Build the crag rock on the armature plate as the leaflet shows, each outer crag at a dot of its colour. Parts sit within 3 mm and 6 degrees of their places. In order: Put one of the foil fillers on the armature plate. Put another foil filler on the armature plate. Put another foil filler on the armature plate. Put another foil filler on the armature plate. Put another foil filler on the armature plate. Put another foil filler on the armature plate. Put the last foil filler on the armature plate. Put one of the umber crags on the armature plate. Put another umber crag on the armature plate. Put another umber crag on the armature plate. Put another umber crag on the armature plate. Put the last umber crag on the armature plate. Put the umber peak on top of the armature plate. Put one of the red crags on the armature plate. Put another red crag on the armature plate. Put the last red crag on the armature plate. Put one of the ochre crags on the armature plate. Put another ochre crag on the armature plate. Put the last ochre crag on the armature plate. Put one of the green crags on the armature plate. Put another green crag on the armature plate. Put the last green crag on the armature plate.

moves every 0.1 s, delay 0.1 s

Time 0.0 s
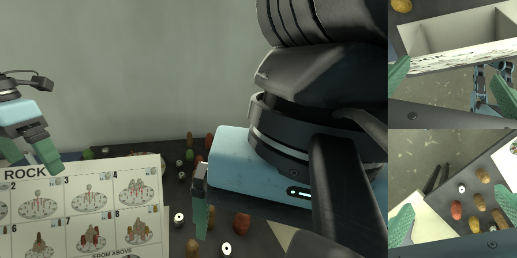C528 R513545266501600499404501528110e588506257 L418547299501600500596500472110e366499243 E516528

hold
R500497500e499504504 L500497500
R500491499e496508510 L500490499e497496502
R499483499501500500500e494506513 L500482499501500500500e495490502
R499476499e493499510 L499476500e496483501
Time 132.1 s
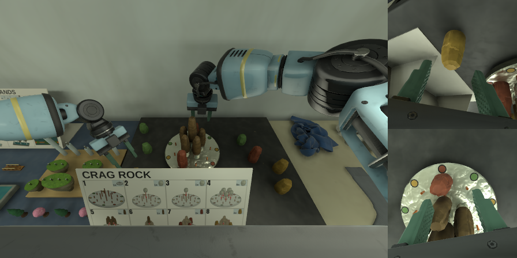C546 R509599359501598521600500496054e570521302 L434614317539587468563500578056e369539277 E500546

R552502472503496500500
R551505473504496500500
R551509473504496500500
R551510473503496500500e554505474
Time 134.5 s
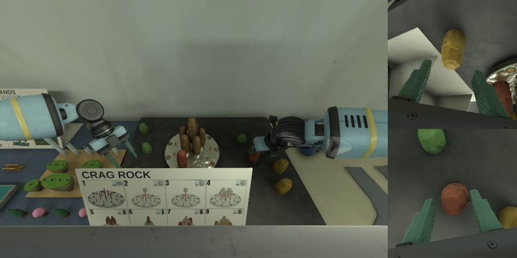C546 R564623334496594534599500510047e622538276 L434614316539587468563500578056e369539277 E500546

hold
R500500499500500500460
R500500500500500500460
R500501500500500500460
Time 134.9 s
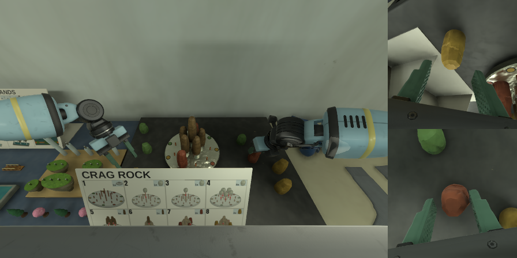C546 R564624335496594534599500510040e622538276 L434614316539587468563500578056e369539277 E500546

hold
hold
hold
R499491500e499492500
R495482499500498500500
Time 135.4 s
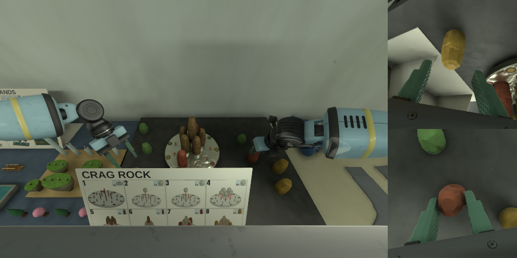C546 R564624335496594534599500510035e622538276 L434614317539587468563500578056e369539277 E500546

R479478499500489500500
R464483496500480500500
R457486496500474500500
R457489496500471499500e483490516
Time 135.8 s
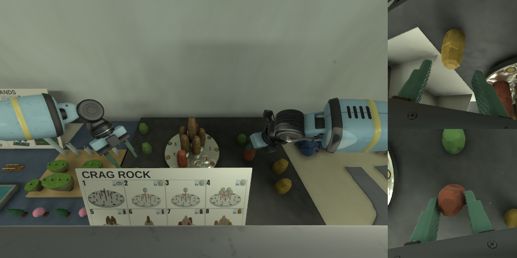C546 R555616334491594533597500526035e620534278 L434614317539587468563500578056e369539277 E500546

R458490496500471500500e481490516
R459491495500471500500e482493515
R459492494501470500500e480495516
R460494494500470500500e479497516
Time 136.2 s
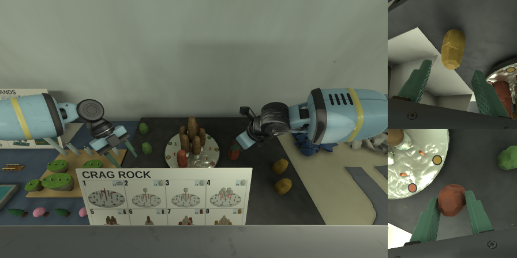C546 R535612332477594525573500569035e610530287 L434614317539587468563500578056e369539277 E500546

R459493495500472500500e476498517
R460493495500475500500e475500516
R467499495500481500500e478503514
R476499497501487501500
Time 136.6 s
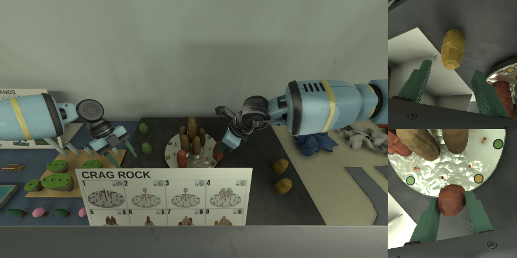C546 R519610329470594514544501590035e602529293 L434614316539587468563500578056e369539277 E500546

R488502497
R496499500500498500500
R500499500
hold
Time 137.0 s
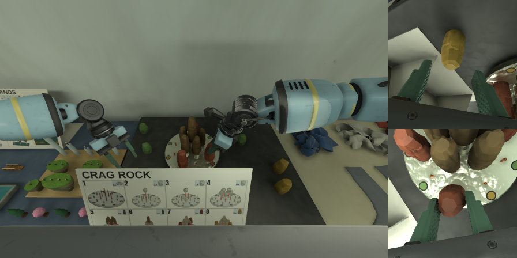C546 R513610329467594511532500595035e597530296 L434614317539587468563500578056e369539277 E500546

hold
hold
R498501504
R495502506
R495503505
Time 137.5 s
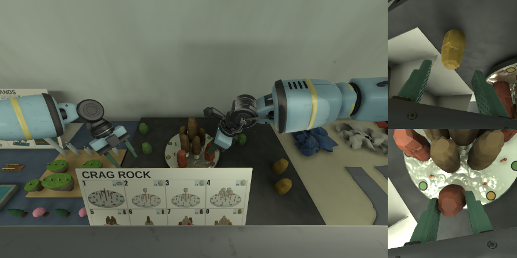C546 R512610330468594511532500595035e596531296 L434614317539587468563500578056e369539277 E500546

R497503504
R498503502
R499504500
R500507500
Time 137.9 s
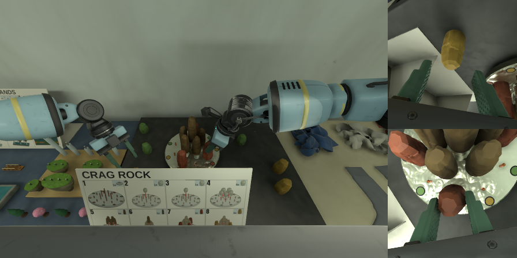C546 R511612331468594511532500595035e595532297 L434614317539587468563500578056e369539277 E500546

R501508500
R500505500
hold
hold
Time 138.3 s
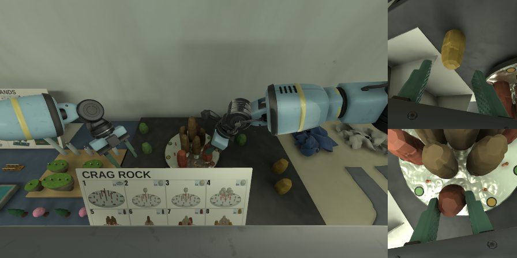C546 R511614331468594510532501595035e594533297 L434614317539587468563500578056e369539277 E500546

hold
L504510495500500500494
L509519490
L511524489
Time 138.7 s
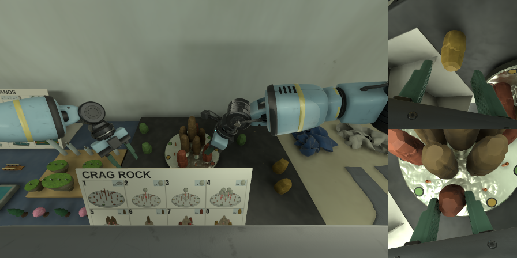C546 R511614331468594510532501595034e594533298 L435617315539587468563500578050e369540277 E500546

R501500500 L510523491
R501504500 L508518493
R501509500 L505512496
R500508500 L503507498
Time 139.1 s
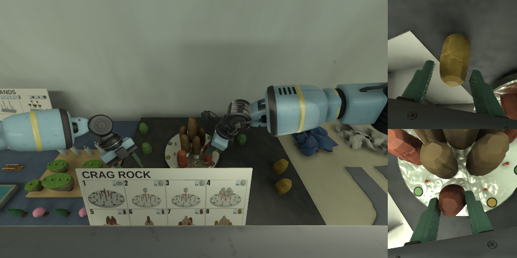C546 R511616331468594511532501595034e594534298 L440626311539586468563500578050e371545279 E500546

R500504500 L502504499
hold
R500500500
hold
R500500500500500500510 L500500500500500500460
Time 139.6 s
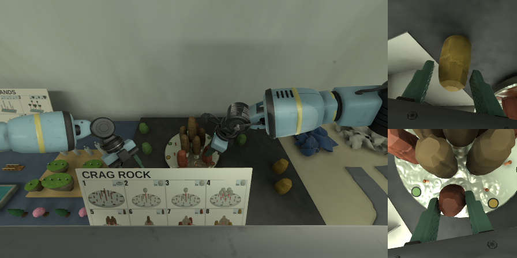C546 R511618331468594511532500595034e594535298 L440627311539587468563500578050e371545279 E500546

R500500500500500500505 L500500500500500500460
L500500500500500500460
L500500500500500500490
L500500500500500500490
L500500500500500500490
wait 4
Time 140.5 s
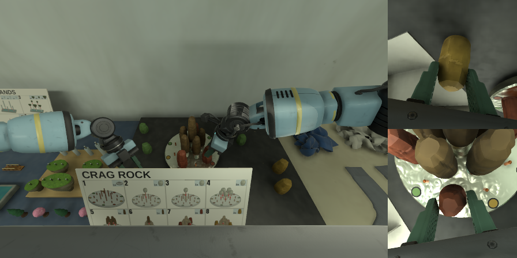C546 R511618331468594511532500595039e594535298 L440627311539587468563500578037e371545279 E500546

R500488500 L501490500
R502477499 L503479503500499500500
R512478495500499499500 L511469515501497500500e506484506
R524489488499498497517e518488488 L520466526500495500500e515483515
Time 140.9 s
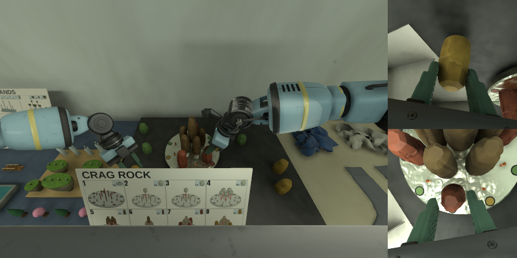C546 R512611330468594511532500595039e595533297 L441621312539587469562500578037e371543278 E500546

R540497483499496495500e528490482 L528463535500493500500
R553502477498494493500e536494476 L531462538500491500500
R558504474498493492500e538497472 L532463539500490500500
R558503473498492491500e535498470 L532465540500490500500
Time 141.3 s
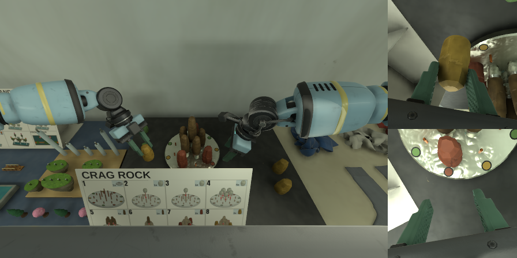C546 R530610322475597507525500597056e607529289 L453605327542587473553501585037e379536286 E500546

R558504474498492490500e533499468 L533467542501489499500
R558506474498492490500e532504466 L534470543501489499500
R558506474498492490500e534513462 L535475544500490500500
R558507474498492491500e532517459 L535481544500490500500
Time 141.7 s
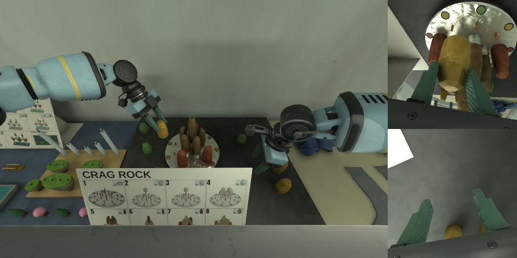C546 R555612310488599502513499599056e622529275 L468592346546586480539500592037e394531295 E500546

R553507477499494492500e528519458 L531492540501491500500
R546506480499495493500e522517461 L526504533501493500500
R535507485499496495500 L518520524501495500500
R524507490500498497500 L511533516500496500500
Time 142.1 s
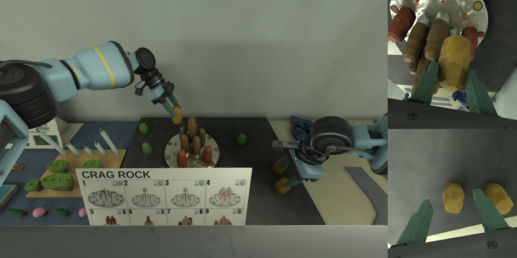C546 R577615301498600500504500600056e635537257 L480590362548587486528500596037e413533303 E500546

R512504495500499498500 L504542509500497500500
L501544503
R500500500 L499538500501499500500
L499528499
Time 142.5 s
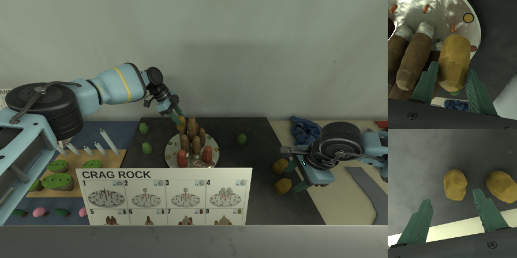C546 R581616299500600500503500600056e637539251 L483608365549587488524500597037e421544305 E500546

L500514500
hold
L500499500
hold
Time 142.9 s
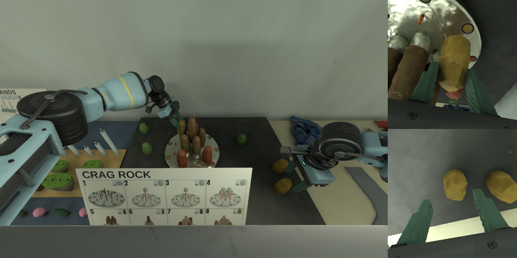C546 R581616299500600500503500600056e637539251 L483613365549587488524500597037e421548305 E500546

L500500499
L503501496e499496501
L505502493e497495500
L505503493e497498500
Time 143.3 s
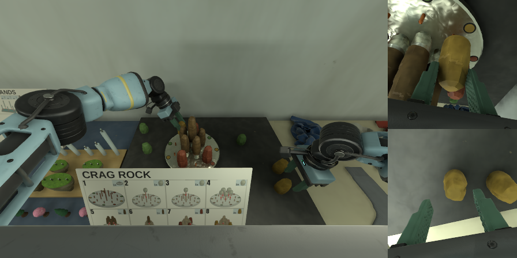C546 R581616299500600500503500600056e637539251 L483614364549587488524500597037e421548305 E500546

L503503496e498500500
L501505498
L500504500
L500506500
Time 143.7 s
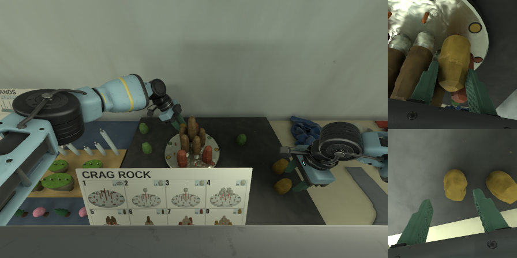C546 R581616299500600500503500600056e637539251 L485615362549587488524500597037e420547305 E500546

L500508500
L500506500
hold
hold
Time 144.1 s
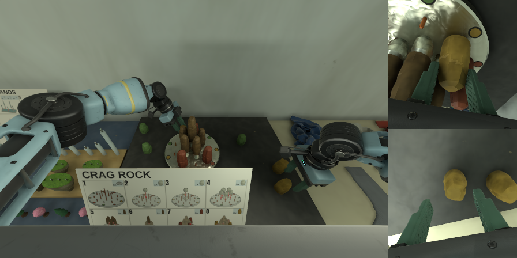C546 R581616299500600500503500600056e637539251 L485618362549587488524500597037e421549305 E500546

R500515502500500500494
R500528503 L500500500
R500528502e497511508 L500505500
R500518501 L500509500
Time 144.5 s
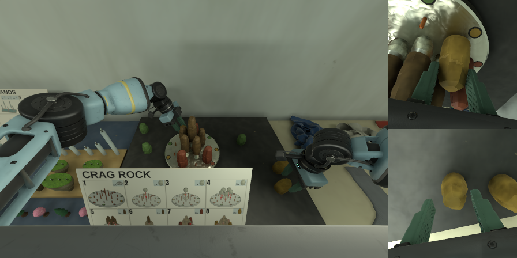C546 R581624300500600500503500600050e636540253 L485618362549587488524500597037e421549305 E500546

R500511500 L500507500
R500505500 L500503500
R500502500
L500501500
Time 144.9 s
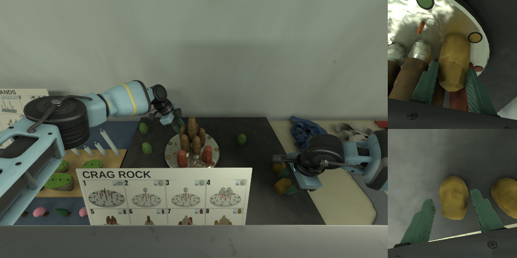C546 R581628300500600500503500600050e636543255 L485621363549587488524500597037e422551305 E500546

hold
R500500500500500500460 L500500500500500500510
R500500500500500500460 L500500500500500500505
R500500500500500500460
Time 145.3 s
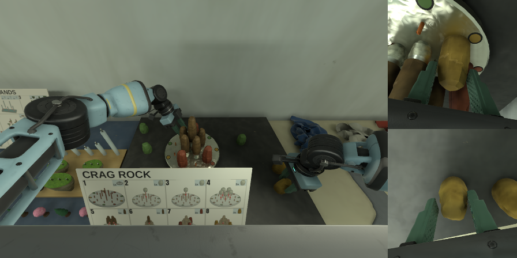C546 R581628300500600500503500600037e636543255 L485621363549587488524500597047e422551305 E500546

hold
hold
hold
R499490500 L500485500
R495480501 L500469500
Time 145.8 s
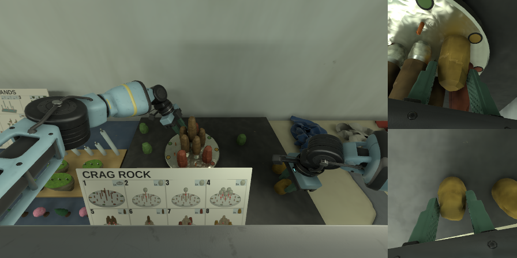C546 R581627300500600500503500600037e636543254 L485619362549587488524500597042e421550305 E500546

R480473506 L499455501500501501500
R465472510 L497454500500504502500e497471500
R454470515e478483541 L491461501501509503500e502475501
R450471516e472480544 L482475502502514506516
